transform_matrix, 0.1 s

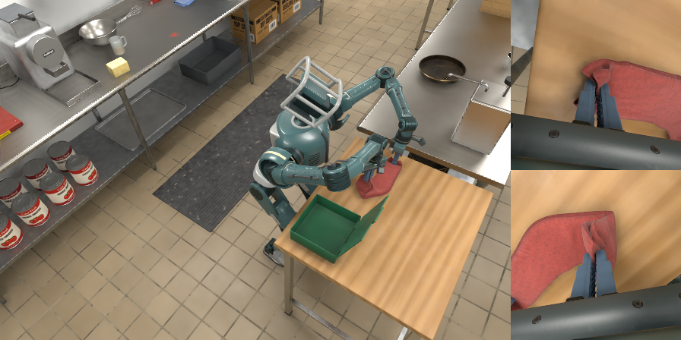R 348 34 83, 2 -8 -100, -56 -83 6, 4. L 395 251 15, 3 -20 -98, 13 -97 20, 5. Base. Camera 621 -1015 1368, -42 48 -76, 80 60 -7
right matrix: 0.829 -0.560 0.018 0.348 -0.557 -0.827 -0.081 0.034 0.060 0.057 -0.997 0.083; gripper: 0.004
left matrix: 0.992 0.126 0.030 0.395 0.129 -0.971 -0.202 0.251 0.004 0.204 -0.979 0.015; gripper: 0.005
base: 0.000 0.000 0.000

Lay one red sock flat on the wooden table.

right matrix: 0.864 -0.503 -0.005 0.363 -0.501 -0.860 -0.100 0.058 0.046 0.089 -0.995 0.071; gripper: 0.000
left matrix: 0.992 0.126 0.028 0.395 0.129 -0.966 -0.223 0.251 -0.001 0.225 -0.974 0.015; gripper: 0.000
